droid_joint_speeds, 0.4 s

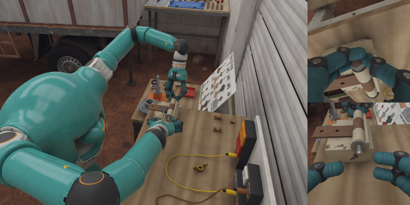R joints 121 41 -98 112 149 -5 36, 366 197 79, -12 89 -45, 99 14 1, 36, tips 0 -27 129, 12 26 131, -12 26 131. L joints -36 98 62 116 -60 80 12, 346 377 64, 5 -34 -94, 97 -19 12, 2, tips 0 12 145, 12 1 141, -12 -16 147. Torso joints 428. Base. Camera 562 -453 692, -29 74 -61, 93 37 0

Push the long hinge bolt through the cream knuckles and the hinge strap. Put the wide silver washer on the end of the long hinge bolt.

[0.46, 0.12, -0.19, 0.03, -0.18, -0.37, 0.51, 0.71, 0.000, 0.000, 0.000, 0.000, 0.000, 0.000, 0.000, 0.000, 0.000, 0.00, 0.00, 0.00, 0.00, 0.00, 0.00, 0.00, 1.00, 0.000, 0.000, 0.000, 0.000, 0.000, 0.000, 0.000, 0.000, 0.000, -0.001, 0.000, 0.000, 0.000]
